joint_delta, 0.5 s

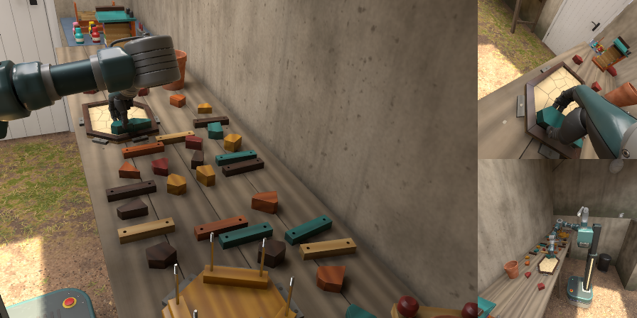R joints 101 14 -113 105 107 -31 -19, 397 166 54, 1 1 -100, -15 99 1, 34, tips 15 20 125, 24 69 125, 6 69 126, -10 43 56, -22 41 51. Torso joints 666. Base. Camera 165 -984 625, 43 73 -52, 88 -48 5

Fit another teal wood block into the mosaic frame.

R493497491498492510501485t500511498i499495499m500494497r500500500l500500500 T499 B500500500
